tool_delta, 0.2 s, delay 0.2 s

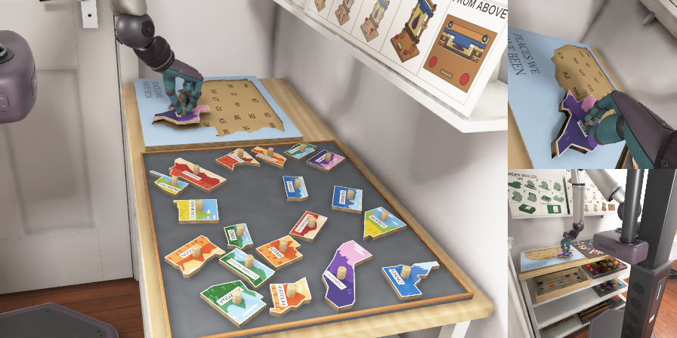R -140 460 1086, 6 100 0, 71 -4 71, 3, tips 15 38 124, 24 56 126, 6 57 125, -10 43 56, -22 42 51. Base. Camera 511, 3 49 87, 100 -6 0

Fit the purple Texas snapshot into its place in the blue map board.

R500498510499500502497t501511496i498494498m500497499r500499500l501500500 B500500500
